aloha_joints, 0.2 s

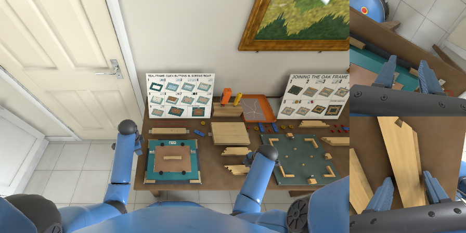R joints 35 -5 101 0 -96 -127, 346 -401 11, 0 0 -100, -100 -4 0, 60. L joints -2 0 107 0 -107 -67, 433 199 76, 0 -1 -100, 94 34 0, 45. Torso joints 711. Base. Head 0 55. Camera 102 0 856, 57 0 -82, 0 -100 0
[-0.042, 0.004, 1.862, 0.008, -1.865, -1.177, 0.47, 0.606, -0.091, 1.759, -0.004, -1.667, -2.218, 0.63, 0.711, 0.000, 0.000, 0.000, -0.001, 0.959]

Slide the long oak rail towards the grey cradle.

[0.088, -0.039, 1.902, 0.001, -1.864, -1.309, 0.47, 0.605, -0.092, 1.760, -0.004, -1.667, -2.218, 0.63, 0.711, 0.000, 0.000, 0.000, -0.004, 0.960]
